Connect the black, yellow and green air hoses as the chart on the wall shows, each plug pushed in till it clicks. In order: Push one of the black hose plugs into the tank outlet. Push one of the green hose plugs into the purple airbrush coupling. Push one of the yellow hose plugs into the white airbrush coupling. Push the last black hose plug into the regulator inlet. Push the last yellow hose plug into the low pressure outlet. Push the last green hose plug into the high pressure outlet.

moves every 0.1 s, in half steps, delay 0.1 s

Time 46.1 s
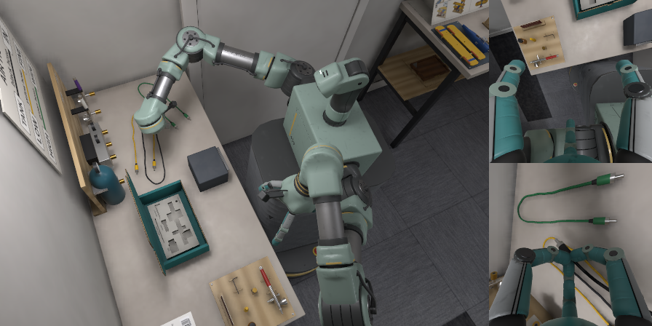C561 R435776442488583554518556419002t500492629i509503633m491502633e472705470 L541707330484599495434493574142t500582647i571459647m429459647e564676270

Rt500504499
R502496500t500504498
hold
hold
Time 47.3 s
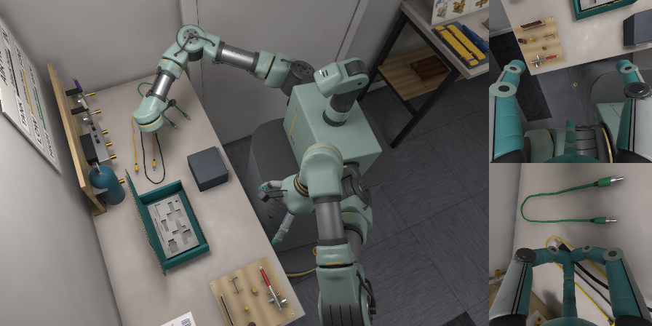C561 R435773441487583554519556419002t500492630i509503633m491502633e473704470 L541707330484599495434493574142t500582647i571459647m429459647e564676270

R522458503501466504500
R524454499501458504500
R523454491501454504500
R517462480501452504500
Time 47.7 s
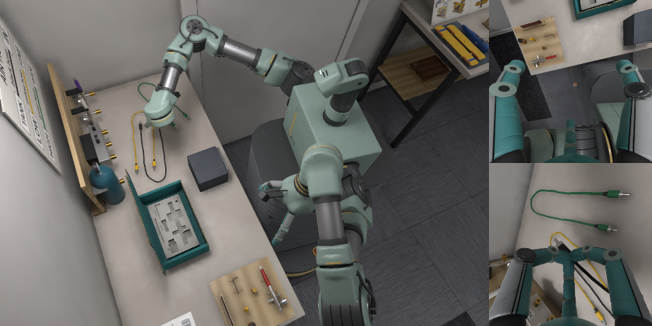C561 R438766441474582551534557425002t500492630i509503633m491502633e475698475 L541707330484599495434493574142t500582647i571459647m429459647e564676270

R512470471499452504500t500504498i488495491m513496491
R507480465499452504500
R503488462499452506500
R499494464499452506500
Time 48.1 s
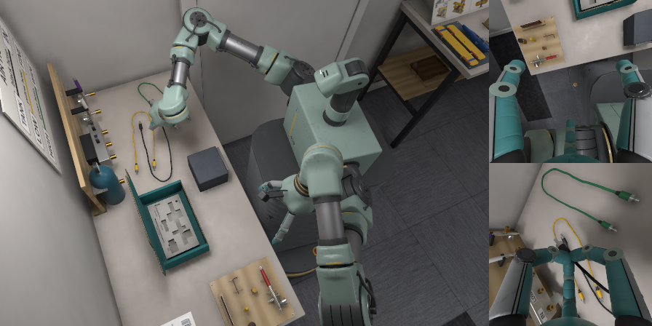C561 R439762436459581541552558438001t500492630i509503633m491502633e477694478 L541707330484599495434493574142t500582647i571459647m429459647e564676270

R497500463499452506500
R495502463499452504500
R495504463497450504500
R493506465497450506500
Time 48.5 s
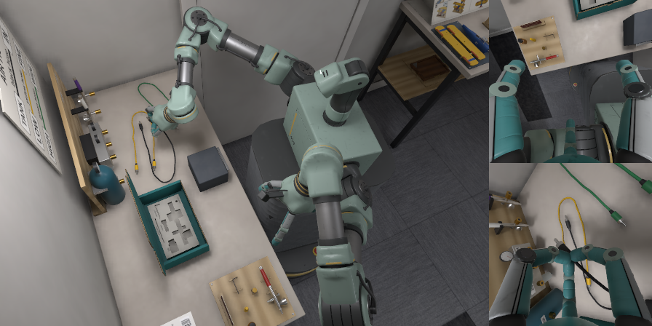C561 R438762430448580529565560452001t500492630i509503633m491502633e477695480 L541707330484599495434493574142t500582647i571459647m429459647e564676270

R493508467497452506500
R493508467497452506500
R493508465495452503500
R493508465495450503500
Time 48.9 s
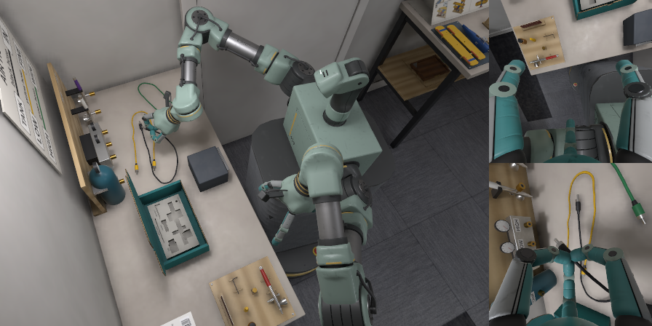C561 R436764423439579509575561475002t500492630i509503633m491502633e478698484 L541707330484599495434493574142t500582647i571459647m429459647e564676270

R493508465495450503500
R491508464495452505500
R491510462495452503500
R491510460495452503500
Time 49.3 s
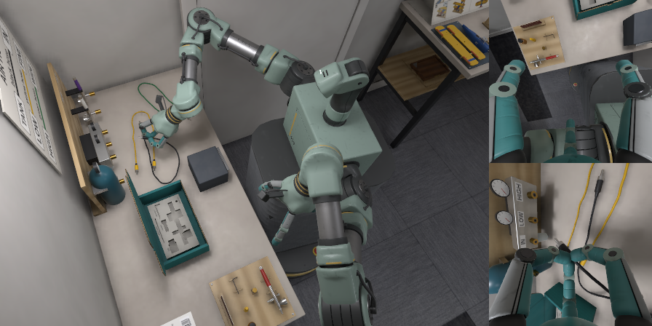C561 R434765416437577489578562496002t500492630i509503633m491502633e479703489 L541707330484599495434493574142t500582647i571459647m429459647e564676270

R492510456495452503500e504524517
R490510452494452503500e502522512
R492510444494452503500
R492510424496462501500t500505498i487494490
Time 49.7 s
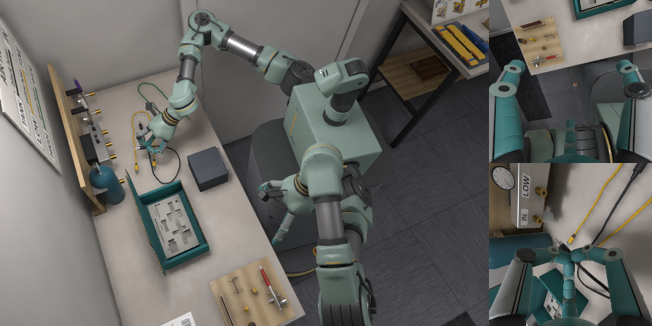C561 R433768407442576470575564516002t500492630i509503633m491503633e480707492 L541707330484599495434493574142t500582647i571459647m429459647e564676270

R495506404496472501500t500504498
R499504393
R500500397e466500410
R499500423500498500500e474498424
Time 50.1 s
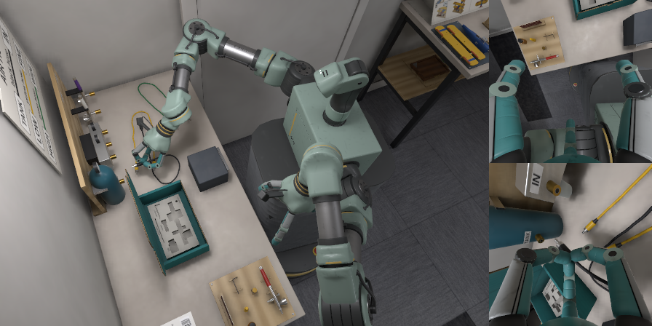C561 R432769391447575460572564526001t500493630i509503634m491503634e476710484 L541707330484599495433493574142t500582647i571459647m429459647e564676270

R495500451
R495500477
hold
hold
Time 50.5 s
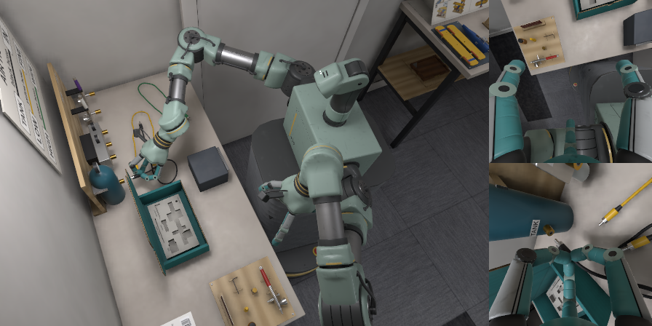C561 R431770382448575460572564527001t500493630i509503634m491503634e473709474 L541707330484599495434493574142t500582647i571459647m429459647e564676270

hold
hold
hold
R494498499500500498500
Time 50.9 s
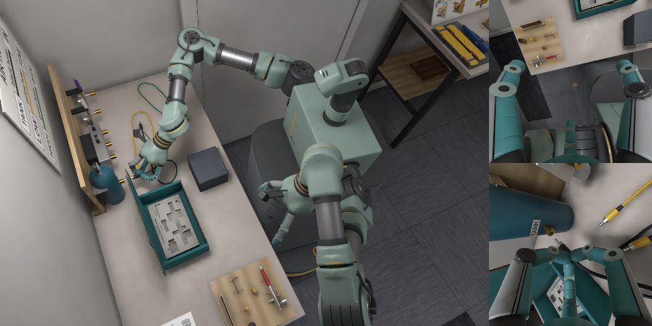C561 R431770382448575460572564527001t500493630i509503634m491503634e473710474 L541707330484599495434493574142t500582647i571459647m429459647e564676270

R488498498
R484498498501502496500
R488498498
R490496497
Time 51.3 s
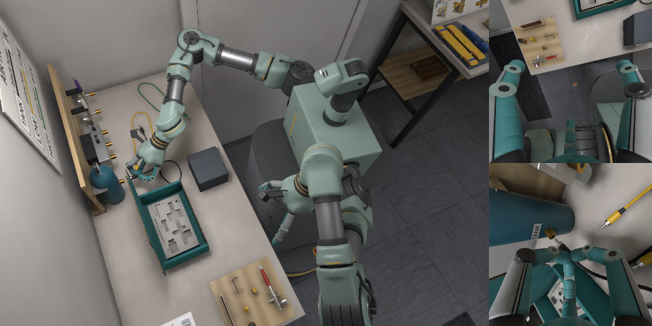C561 R428770382449576460573563527001t500493630i509503634m491503634e472710473 L541707330484599495434493574142t500582647i571459647m429459647e564676270

R492496497500500500500
R490496497
R490496497
R488496496
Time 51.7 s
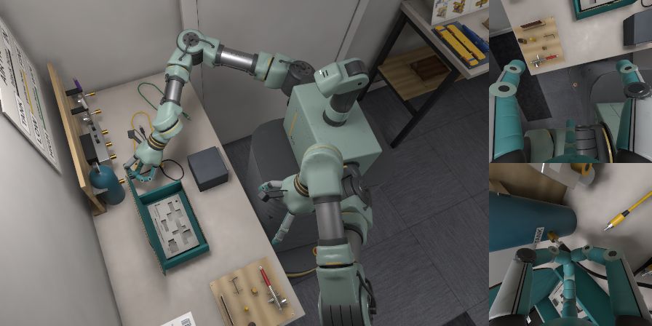C561 R427770381449576460573563527001t500493630i509503634m491503634e472710472 L541707330484599495433493574142t500582647i571459647m429459647e564676270

R488494496t500505498m514494490
Rt500505497i485493489m515494489
R492496497500500502500t500506496i484492487m516492487
Rt500507496i483491486m517492486
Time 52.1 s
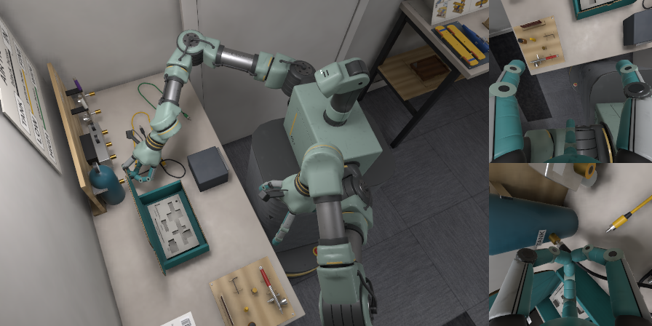C561 R426770381449577460573562527001t500493630i508504634m491503634e472710471 L541707330484598495434493574142t500582647i571459647m429459647e564676270

hold
hold
hold
hold
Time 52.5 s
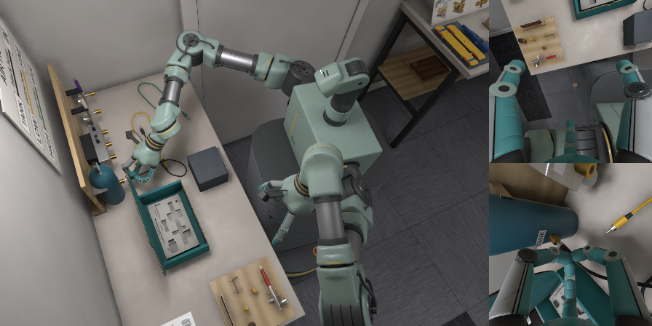C561 R425770381449576461573563527001t500494630i508504634m491504634e472710471 L541707330484599495434493574142t500582647i571459647m429459647e564676270

R490494497
R485492494
R481492493
R479492491
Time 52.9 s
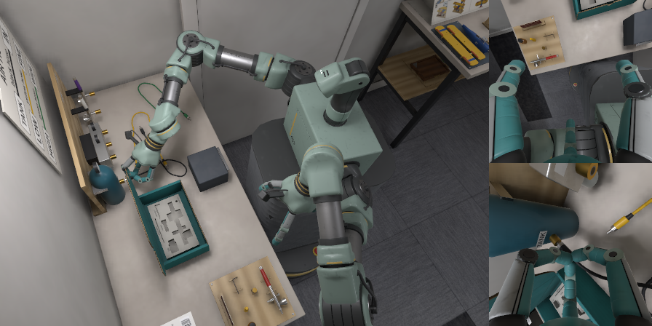C561 R425770380449577461573562527001t500495630i508505634m491505634e472710470 L541707330484599495434493574142t500582647i571459647m429459647e563676270

R475494490
R475494490
R481494493
R482494496
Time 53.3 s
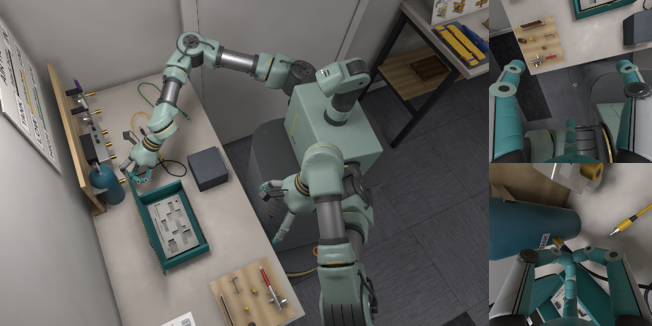C561 R424770380450577461574562527001t500496630i508506634m491506634e472710469 L541707330484598495434493574142t500582647i571459647m429459647e563676270

R488496496t500505496m518489486
R496498499
R504498503
R510500503
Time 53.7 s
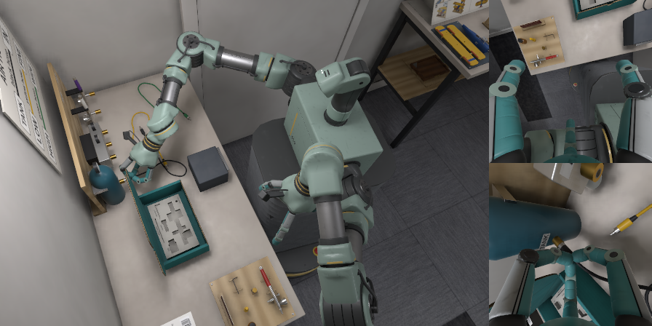C561 R424770380449577461573562527001t500496630i508506634m491505634e471710469 L541707330484599495434493574142t500582647i571459647m429459647e563676270

R511500506
Rm518490485
R510498503t500505496i484491487m516492487
Rt500505497i486493489m515493489
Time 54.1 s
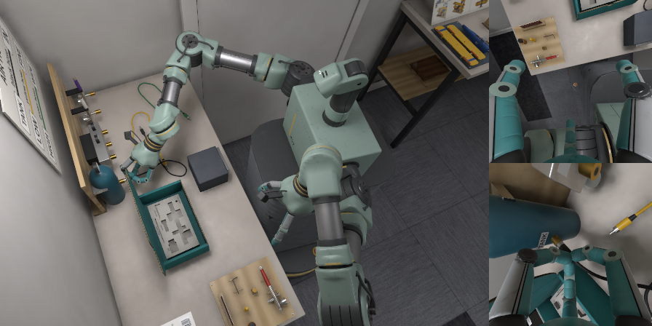C561 R424770380449576460573563527001t500494630i508504634m491503635e472710470 L541707329484599495433493574142t500582647i571459647m429459647e563676270

Rt500506496i484492487m516493487
Rt500508495i483492486m517493486
Ri482491484m518492484
hold
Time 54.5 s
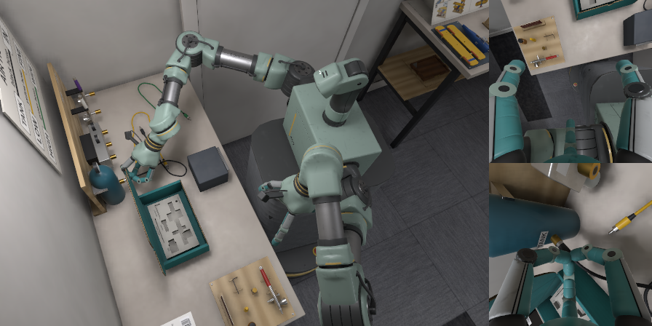C561 R425770380449576460573563527001t500493631i508503635m491502635e472710471 L541707330484599495433493574142t500582647i571459647m429459647e564676270

Rt500507495i484493486m516494486
Rt500499498i494498492m507499492
Rt500490502i504504497m496505497
Rt500488502i508507498m492508498
Ri509508500m491508500
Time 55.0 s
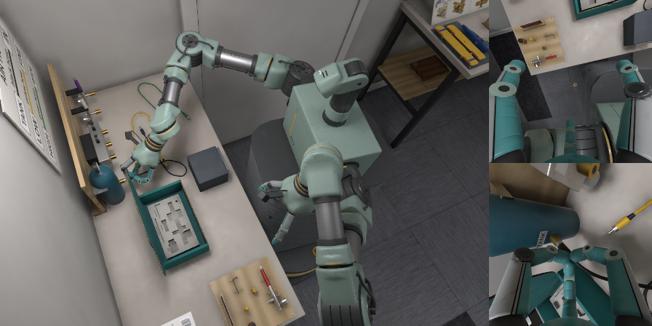C561 R425770380449576461573563527006t500488631i510504632m490504632e472710471 L541707330484599495434493574142t500582647i571459647m429459647e564676270

Ri507505501m494505501
Ri503502500m498501500
hold
R503494505
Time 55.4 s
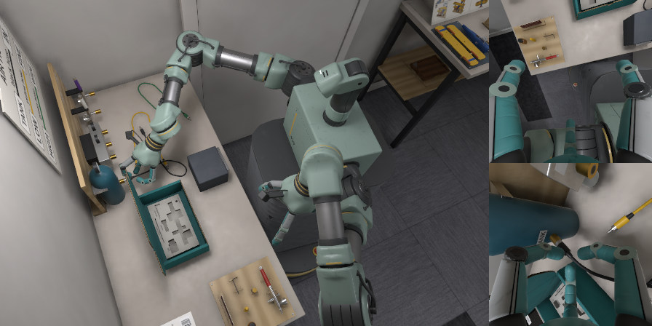C561 R425770380449576461573563527023t500481633i517510632m483510632e472710471 L541707330484599495434493574142t500582647i571459647m429459647e564676270

R509484507
R516466514
R527448522e511462524
R539440538500494500500
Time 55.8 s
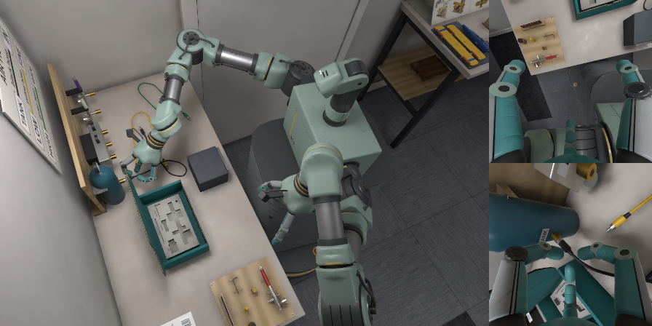C561 R427767382449576460573563527023t500481633i517510632m483510632e472709472 L541707330484599495434493574142t500582647i571459647m429459647e564676270

R551446556502484500500
R557462569504474499500
R559478573504464499500
R553490572504458501500
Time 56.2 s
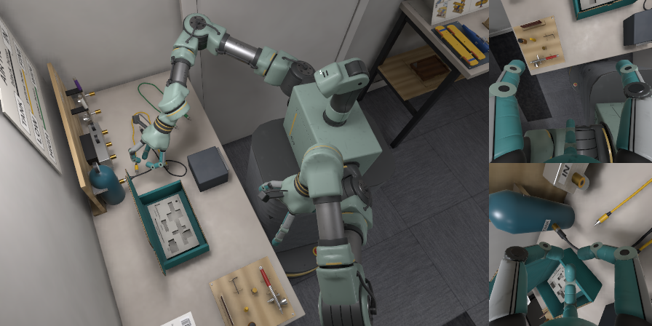C561 R435759391453577457570563535023t500481633i517510632m483510632e476703482 L541707330484599495434493574142t500582647i571459647m429459647e564676270

R549498567504454501500i500500501
R546498563504452501500
R542498558504452501500
R539498556506454501500
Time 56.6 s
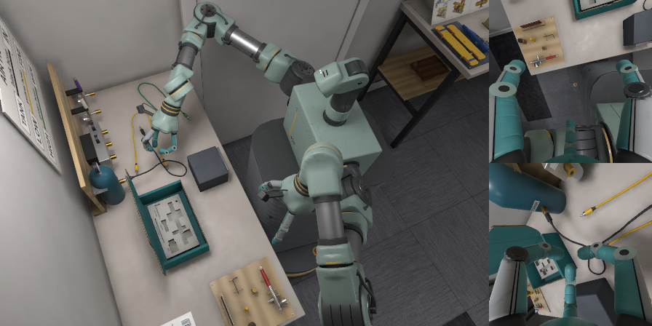C561 R443759402465578448558562553024t500481633i517510633m483510632e484704498 L541707330484599495434493574142t500582647i571459647m429459647e564676270

R535498555506454501500
R531498555506454501500e532506543
R528498556504452501500e531506539
R527498556504452503500
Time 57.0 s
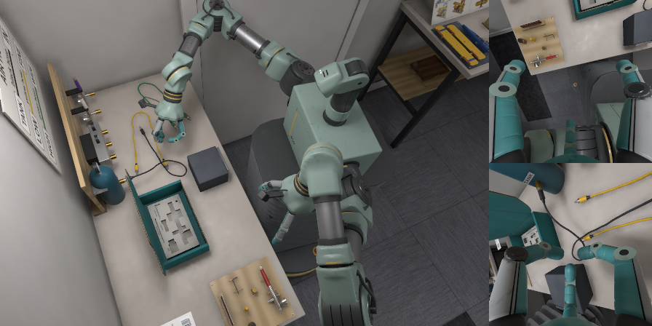C561 R449759411480580443541560569023t500481633i517510633m483510632e490705508 L541707330484599495434493574142t500582647i571459647m429459647e564676270

R523496556504452503500
R523498556504452503500
R519498555504452503500
R516498557503452505500
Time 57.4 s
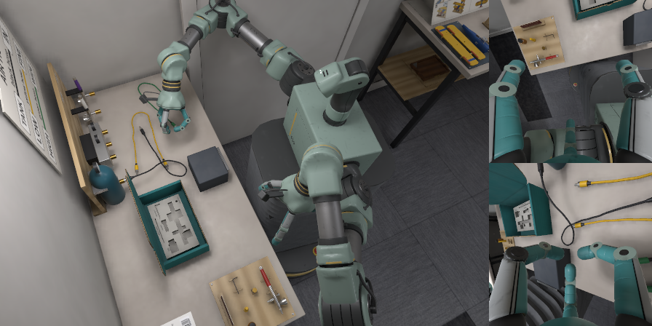C561 R453759421495580441519559579023t500481633i517510633m483510632e495706514 L541707330484599495434493574142t500582647i571459647m429459647e564676270

R514498557503454505500
R512498558503454505500
R510498560503454505500
R504500561501452504500
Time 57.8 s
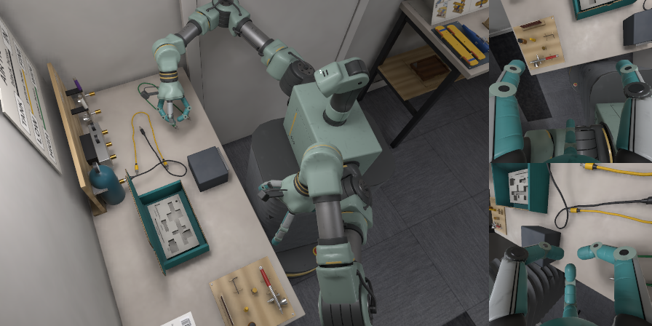C561 R456759431509582443496558582023t500481633i517510633m483510632e498708516 L541707330484599495434493574142t500582647i571459647m429459647e563676270

R497502562501452504500
R489508561501452504500
R480512560501452504500
R470518558501454504500
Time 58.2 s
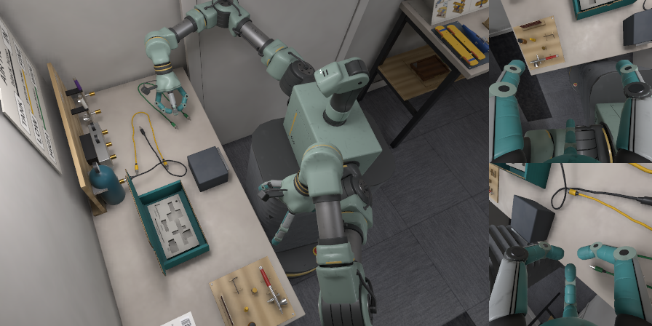C561 R455760442523582448472557577023t500481633i517510633m483510632e498708516 L541707330484599495434493574142t500582647i571459647m429459647e563676270

R460522555501454504500
R450530552501454506500e449492442
R441540550501454506500
R448552537501462506500
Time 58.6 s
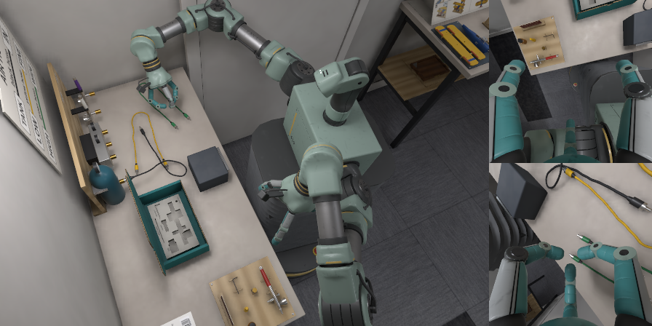C561 R449764451533583455454556569023t500481633i517510633m483510632e492708510 L541707330484599495434493574142t500582647i571459647m429459647e564676270

R471566516501476504500
R496566497502488502500
R510552489
R512528488
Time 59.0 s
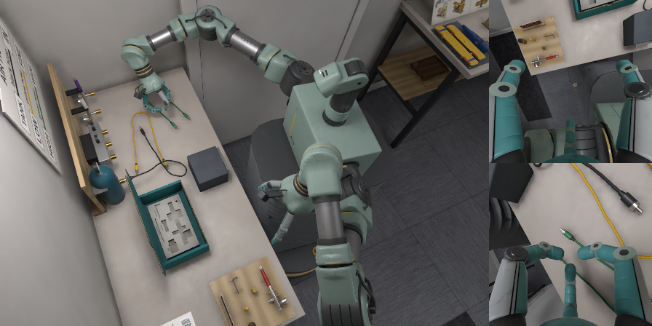C561 R443776455539584461441555560023t500481633i517510633m483510632e485710502 L541707330484599495434493574142t500582647i571459647m429459647e564676270

R509512491
hold
hold
R502498500
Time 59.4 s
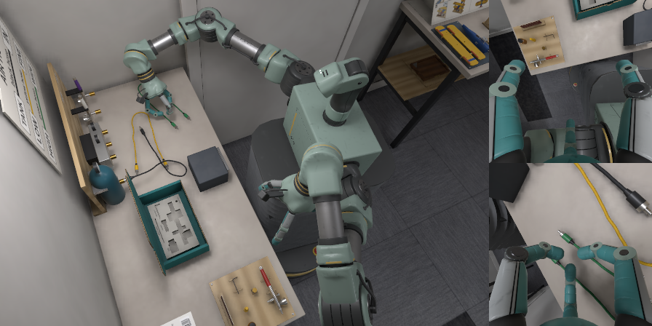C561 R444778453538584462441554560023t500481633i517510633m483510632e485712502 L541707330484599495434493574142t500582647i571459647m429459647e564676270

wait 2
R509502493
R516508484
R524520473
R528532470498500500500
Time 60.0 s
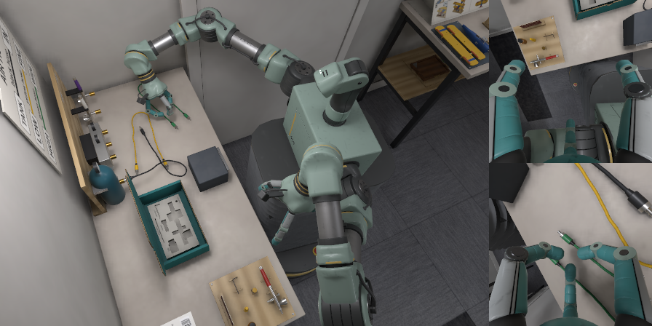C561 R444779453538584461441554560023t500481633i517510633m483510632e486713503 L541707330484599495434493574142t500582647i571459647m429459647e564676270

R524540475
R514540486
R507530495
R504518499
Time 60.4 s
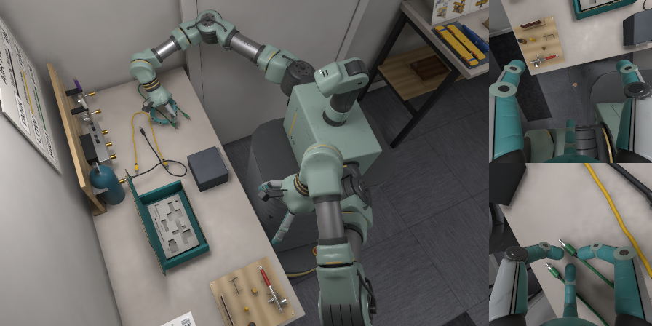C561 R448786448539584461441555559023t500481633i517510633m483510632e486716503 L541707330484599495434493574142t500582647i571459647m429459647e564676270

R502508500
hold
Rm500500501
Rm500501501
hold
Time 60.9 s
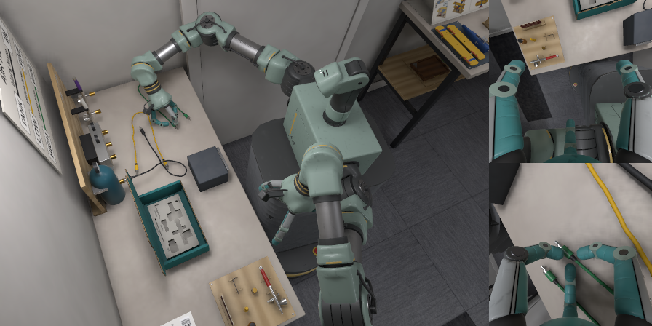C561 R449788448539584461441555559023t500481633i517509632m483509632e486718503 L541707330484599495434493574142t500582647i571459647m429459647e564676270

hold
R502502498t500505500i496498500m504498500
R502504498
Rt500505500i496498500m505498500
R504502501t500499500i496498500m505499500
Ri496498500m505498500
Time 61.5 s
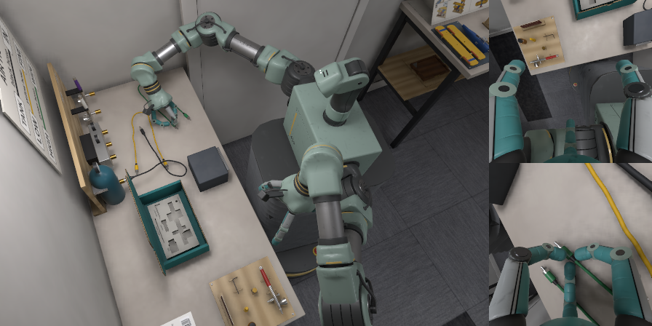C561 R449788448539584461441555559015t500485632i514507632m486507632e485718503 L541707330484599495434493574142t500582647i571459647m429459647e564676270

Ri496498500m504498500
Ri496498500m504498500
Ri495498500m500501500
Rt500504498i495498496m505498496
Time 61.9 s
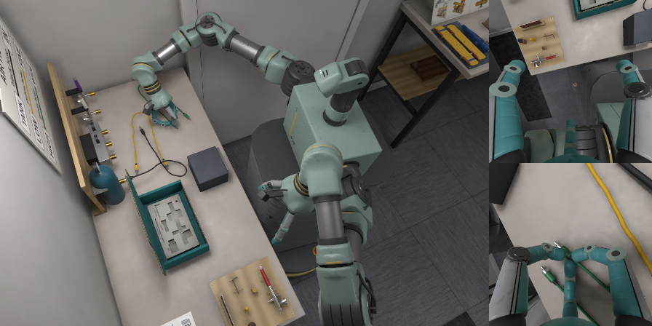C561 R449789448539584461441555559010t500483632i510505633m490505633e486718503 L541707330484599495434493574142t500582647i571459647m429459647e564676270

Ri495498496
hold
Rm506498497
R502494500
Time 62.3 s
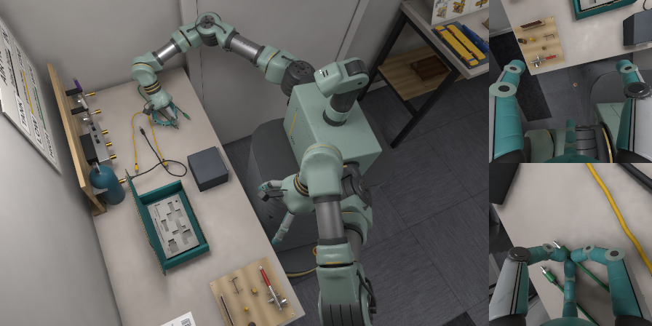C561 R449789448539584461441555559008t500485631i509504632m490504632e486718503 L541707330484599495434493574142t500582647i571459647m429459647e564676270

R500484502
R495468505
R491452509t500502500i494498496m506498496
R489438507t500503500i493498496m507497496
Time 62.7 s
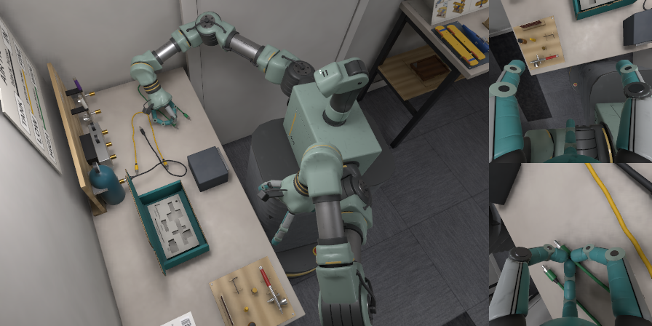C561 R448787449539583461441555559007t500487630i509504632m491504632e486717503 L541707330484599495434493574142t500582647i571459647m429459647e564676270

R488430502t500503499i492497495m508497495
R488436496t500503498i491497494m509496494
R492450497t500504498i490496493m510496493
R496472497m511495493
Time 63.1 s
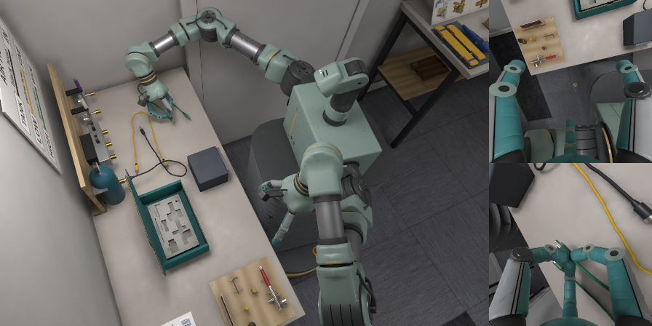C561 R446776449538584461441555559005t500488630i509504633m491504633e486712503 L541707330484599495434493574142t500582647i571459647m429459647e564676270

Rt500503499i489495492m511495492
R502494498t500503500i488496492m512496492
Rt500503499i487496491m513495491
Rt500504499i486495490m514495490
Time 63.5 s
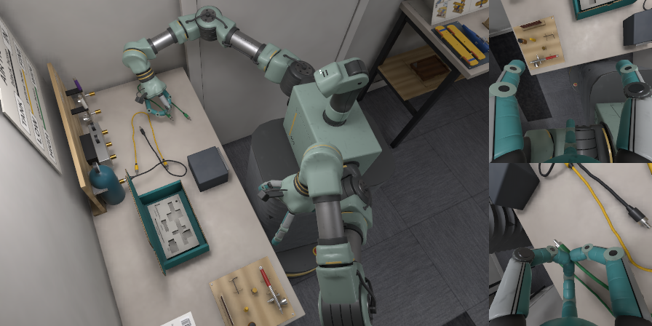C561 R445773449539584461441555559002t500491629i509502633m491502633e485711502 L541707330484599495434493574142t500582647i571459647m429459647e564676270

Rt500505498i485495489m515494489
Ri484494488m516494488
Rt500506497m517493487
Ri483493487
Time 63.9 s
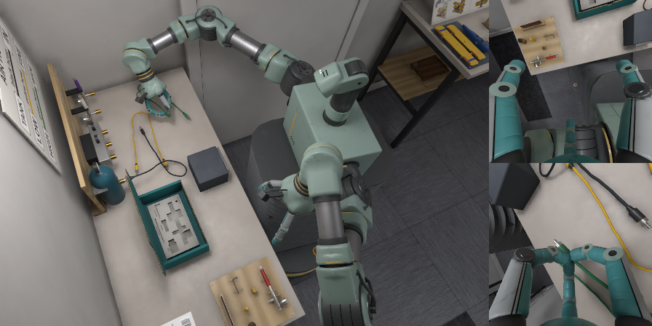C561 R445773449539584461441555559002t500492629i509502633m491502633e485711502 L541707330484599495434493574142t500582647i571459647m429459647e564676270

R502498498
hold
Rt500506496m518493486
hold
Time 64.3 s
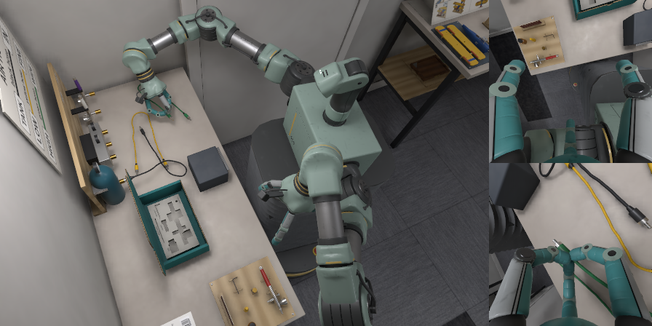C561 R445773449539583461441555559001t500492630i509502634m491502634e485711502 L541707330484599495434493574142t500582647i571459647m429459647e564676270

hold
R511488508500506500500t500507496
R520480515500512502500
R535466527497524504500e546488559
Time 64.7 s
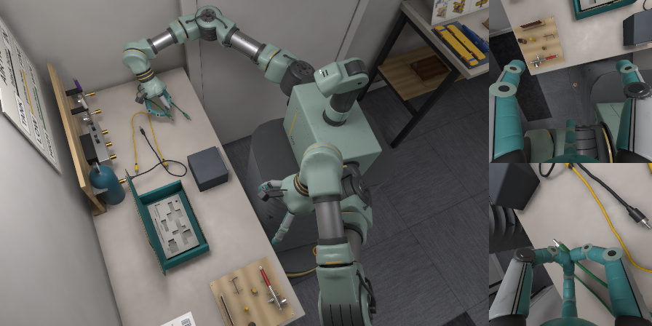C561 R445773449538583461442555560001t500492630i509502634m491502634e486711502 L541707330484599495434493574142t500582647i571459647m429459647e564676270

R546458535495532503500i482493486
R549454539495540505500
R549454539493544505500
R543454538495546505500
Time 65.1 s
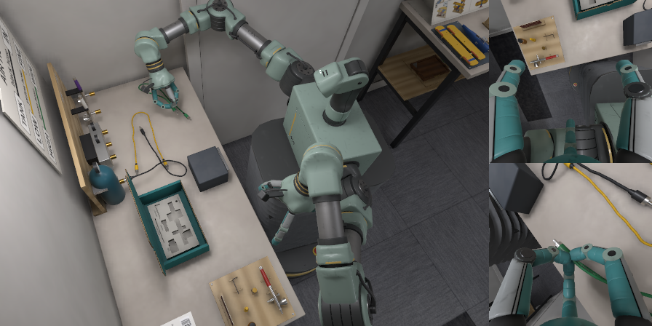C561 R451767454529584454451555568001t500492630i509502634m491502634e496709515 L541707330484599495434493574142t500582647i571459647m429459647e564676270

R535456539495548505500
R515460538495548505500
R495468536495546505500
R474478527497546506500
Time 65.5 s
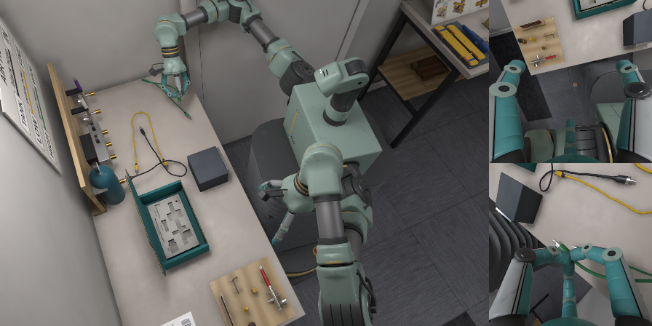C561 R456760461512583445470555577001t500492630i509502634m491502634e511711527 L541707330484599495434493574142t500582647i571459647m429459647e564676270

R459490517497546508500
R451500505499546508500
R447506501499546508500
R448508497499546508500
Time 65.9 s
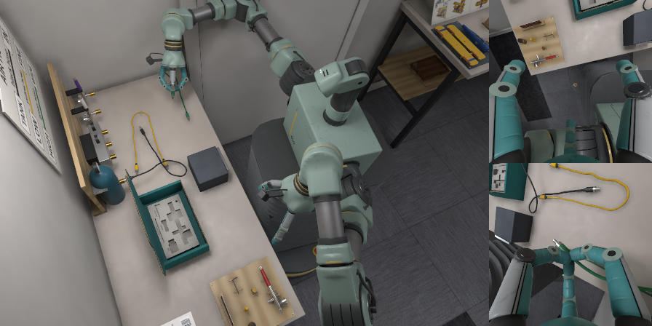C561 R450758464493582443489556582001t500492630i509502634m491502634e516713531 L541707330484599495433493574142t500582647i571459647m429459647e563676270

R448510495499548508500
R450510495499548508500
R448510493501548508500
R448510493501548508500
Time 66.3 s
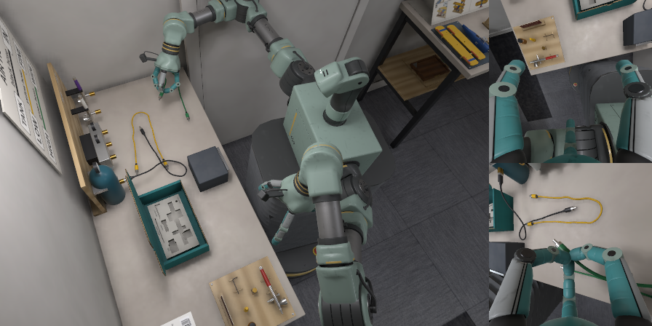C561 R440760464475581447510556582001t500492630i509502634m491502634e516714531 L541707330484599495433493574142t500582647i571459647m429459647e563676270

R448512493503548508500t500505497i484494488m516494488
R446512495503546508500t500506496i483493486m517493486e476488485
R446512495503546508500t500504498i486495490m514495490
R444510494503548508500
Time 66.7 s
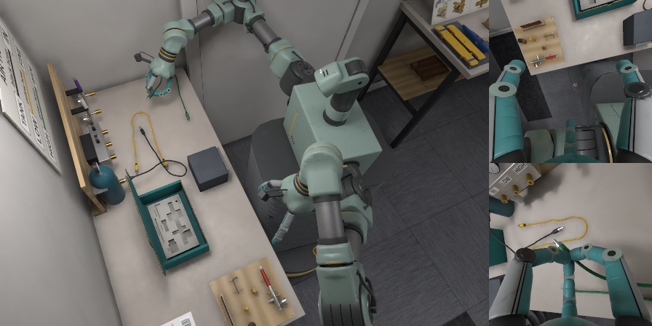C561 R430763463458580458530556577001t500492630i509502634m491502634e513714529 L541707330484599495434493574142t500582647i571459647m429459647e563676270

R443512492503548506500t500505497i485494488m516494488
R438514493503548506500t500506497i483493487m517493487
R432514493505548507500t500505497i485494488m516494488
R426514496505548507500t500506496i483493486m517493486
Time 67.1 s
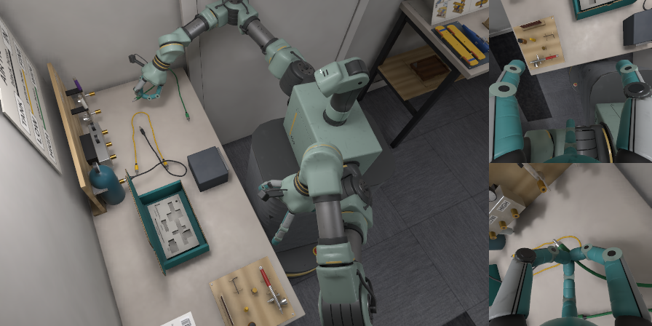C561 R419766463445579473548556567001t500492630i509502634m491502634e506712524 L541707330484599495434493574142t500582647i571459647m429459647e563676270

R417516501505546507500t500508495i482493485m518492485
R407512515503538505500
R401510533503526505500
R404504549502514502500
